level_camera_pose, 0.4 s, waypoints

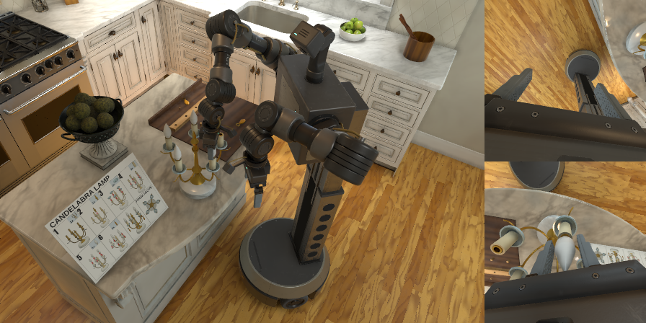R -80 1036 1027, -1 100 0, -15 0 -99, 41. L 65 900 737, 0 100 0, -21 0 98, 110. Base. Camera 1341, 3 73 69, 100 -4 0
R480759507499600500485500401041 L516725434500600500479500598110 B500500500

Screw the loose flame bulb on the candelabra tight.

R480759506499600500528500404041
